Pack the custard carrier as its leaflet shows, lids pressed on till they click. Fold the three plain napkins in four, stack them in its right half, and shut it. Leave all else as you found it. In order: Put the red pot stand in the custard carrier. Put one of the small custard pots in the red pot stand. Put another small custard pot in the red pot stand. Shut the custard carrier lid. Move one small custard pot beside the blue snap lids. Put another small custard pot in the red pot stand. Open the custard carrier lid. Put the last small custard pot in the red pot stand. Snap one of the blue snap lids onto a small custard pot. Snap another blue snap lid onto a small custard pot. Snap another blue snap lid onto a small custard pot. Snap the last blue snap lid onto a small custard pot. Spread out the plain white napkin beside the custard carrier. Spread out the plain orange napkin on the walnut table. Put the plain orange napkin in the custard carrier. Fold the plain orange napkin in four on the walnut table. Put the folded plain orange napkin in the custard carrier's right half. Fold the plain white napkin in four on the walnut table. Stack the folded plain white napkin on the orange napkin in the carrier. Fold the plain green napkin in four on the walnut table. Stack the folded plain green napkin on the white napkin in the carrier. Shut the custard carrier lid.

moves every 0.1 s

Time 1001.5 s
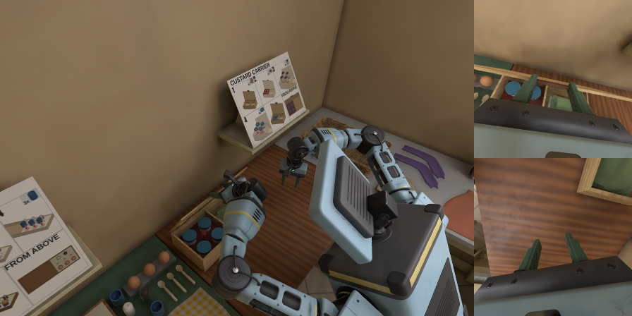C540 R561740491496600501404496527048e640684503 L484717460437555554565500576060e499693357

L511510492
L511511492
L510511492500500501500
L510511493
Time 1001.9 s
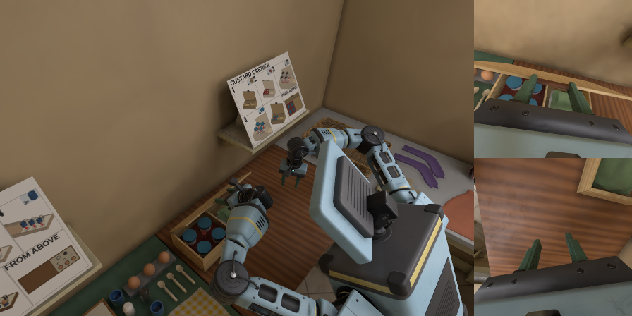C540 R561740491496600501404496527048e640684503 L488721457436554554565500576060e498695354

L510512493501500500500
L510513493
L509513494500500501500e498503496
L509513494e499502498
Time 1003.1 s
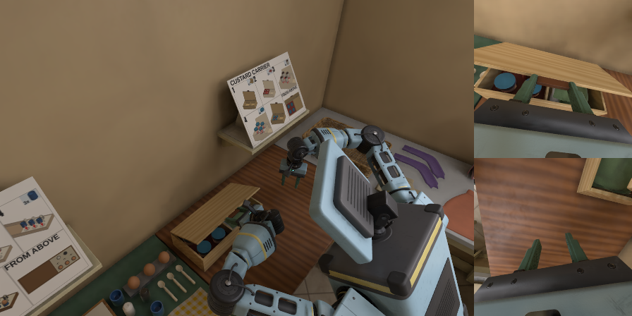C540 R561740491496600501404496527048e640684503 L499740447435551556565500576060e495703351

L505516497e499506501
L505516498
L504516498501500501500
L504516499
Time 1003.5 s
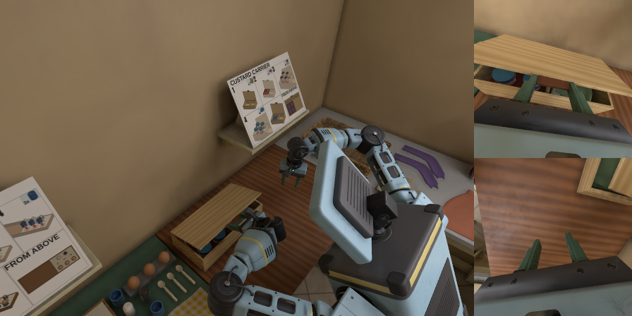C540 R561740491496600501404496527048e640684503 L501747445434550556565500576060e495707351

L503516499
L503515499
L502513500501500501500
L502510500e500504502
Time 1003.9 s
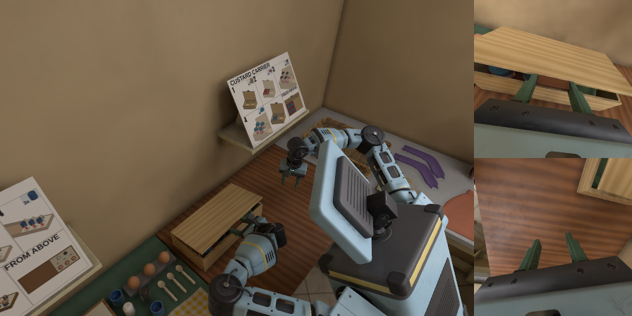C540 R561740491496600501404496527048e640684503 L502753444434549556565500576060e495711352

L501508501e501503503
L501506501e501502503
L501505501
hold
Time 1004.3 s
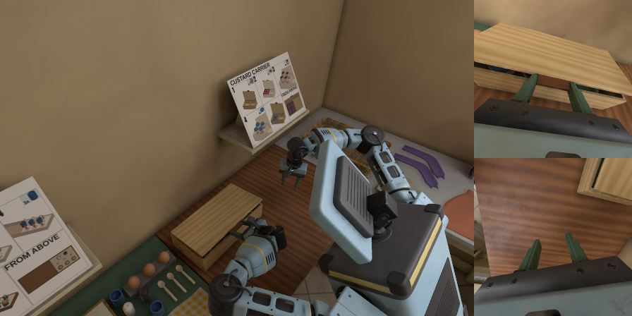C540 R561740491497600501404496527048e639684503 L502756444433549556565500576060e495712352

L500499502500500501500
hold
hold
L500499502
L500500502501500501500
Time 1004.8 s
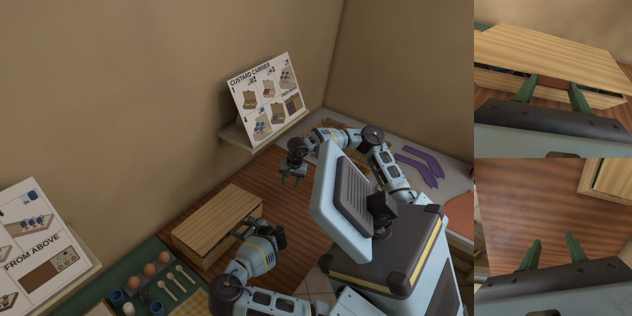C540 R561740491496600501404496527048e639684503 L502756444433548556564500576060e495713352

L500502502
L500503502
L500504502
L500504501
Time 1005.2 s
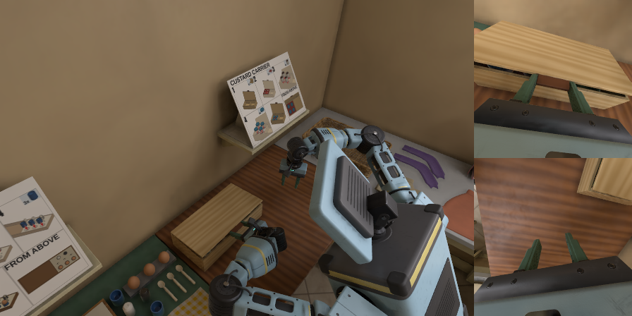C540 R561740491496600501404496527048e640684503 L503758444433548557564500576060e495714352

L500504501501501501500
L500504502
L500504502
L499503502
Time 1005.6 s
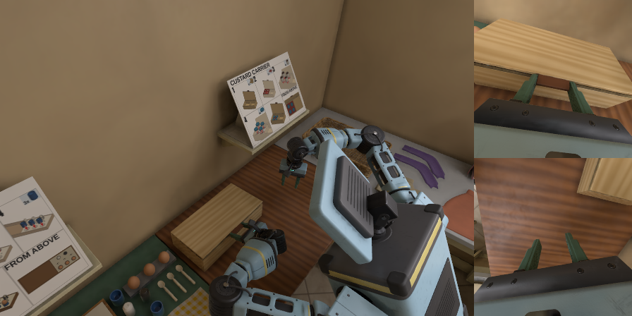C540 R561740491496600501404496527048e639684503 L503760444433547557565500576060e495715352

L499503502
L499503502
L499503502
L499502502500500501500
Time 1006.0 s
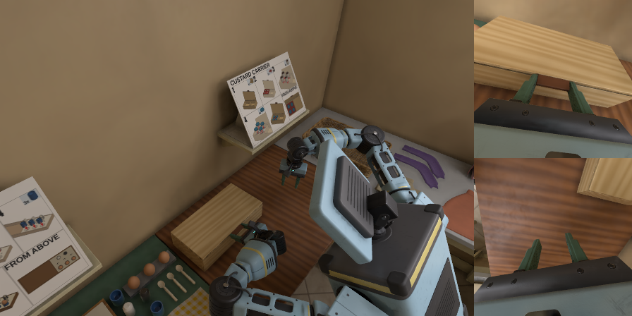C540 R561740491496600501404496527048e640684503 L503762444433547557565500576060e495717352

L499501502
L499501502
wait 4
L500500501
hold
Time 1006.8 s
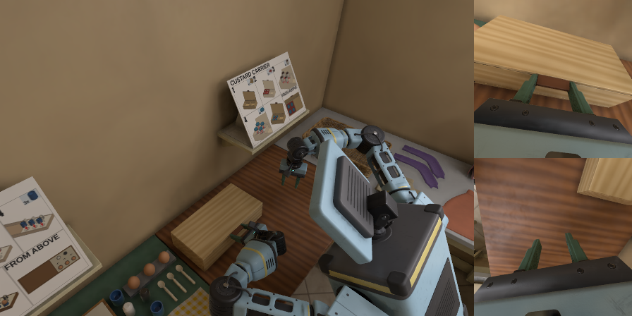C540 R561740491496600501404496527048e640684503 L503762444433547557565500576060e495717353

L500501501
hold
L500500500
hold
hold
L500500501
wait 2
L500500501500500500518
hold
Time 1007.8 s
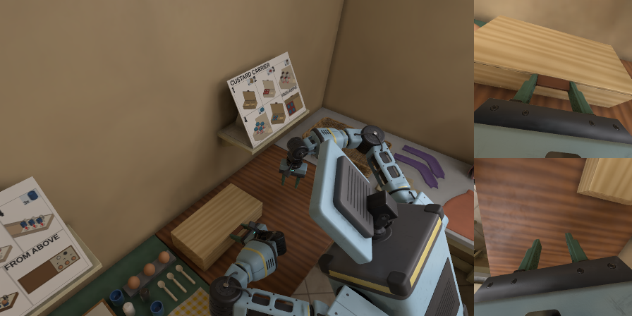C540 R561740491496600501404496527048e640684503 L503762444433546558565500576065e495717353

hold
hold
hold
L501499498
L503498497500500500505
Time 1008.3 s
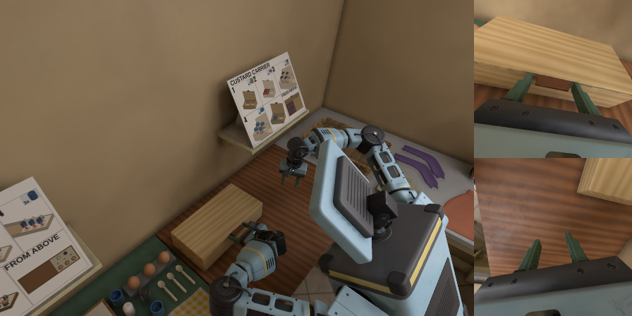C540 R561740491496600501404496527048e640684503 L503762444433546557565500576078e495717353

L506495494
L509493492500500500505
L511490489499500499500
L512488486498500497503
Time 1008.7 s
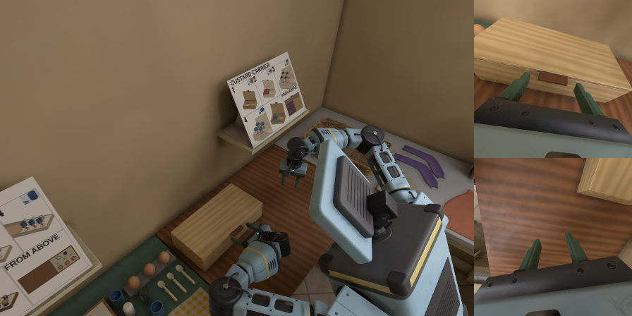C540 R561740491496600501404496527048e640684503 L507759441433547557565500576088e495716352

L510486484495500494500e499486492
L508483484493500492500e499481490
L506481483492500491500e498480485
L505481482491501489504
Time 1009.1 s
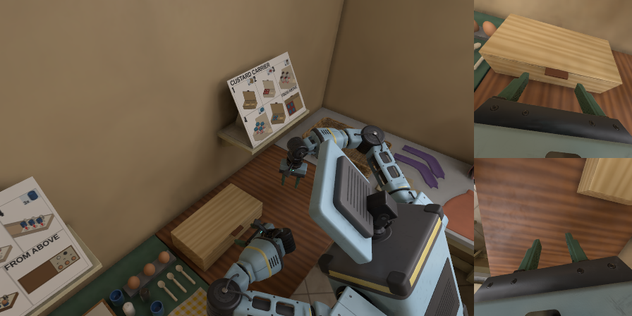C540 R561740491496600501404496527048e640684503 L510752433439559552565500576091e494709346

L503482483491501489500
L503484486492500491500
L502489490494500494500
L501493493496500496500
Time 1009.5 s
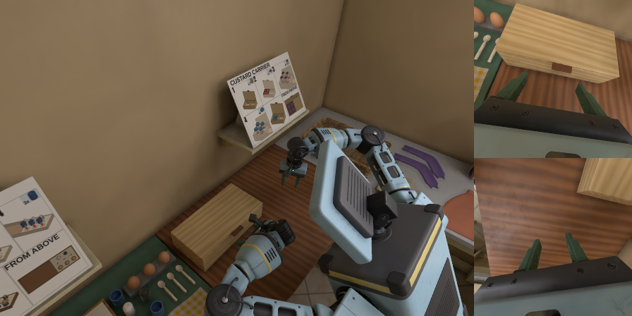C540 R561740491496600501404496527048e640684503 L512745427448573545566500575095e494703340

L501496497
L500499499500500499500
L500500500
hold
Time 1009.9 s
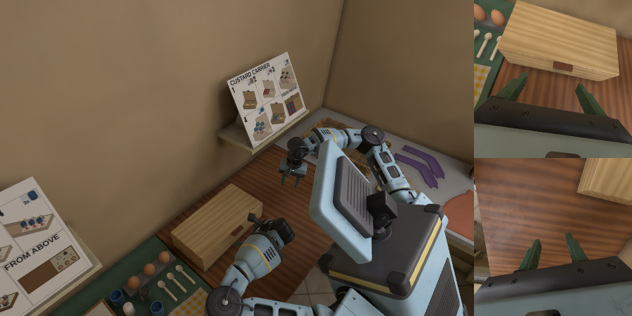C540 R561740491496600501404496527048e640684503 L512744426450574544566499575095e494703339

hold
hold
hold
hold
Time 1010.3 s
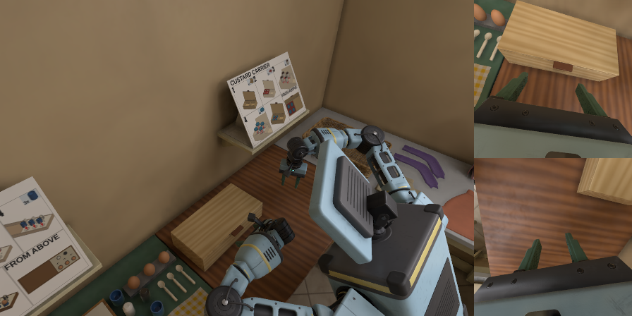C540 R561740491496600501404496527048e640684503 L512744426450574544566499575095e494703339

hold
hold
hold
hold
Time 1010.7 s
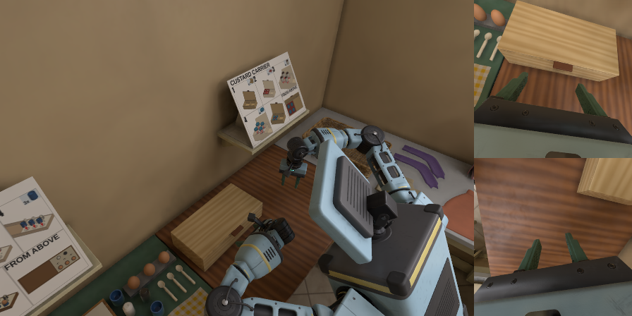C540 R561740491496600501404496527048e640684503 L512744426450574544566499575095e494703339

done
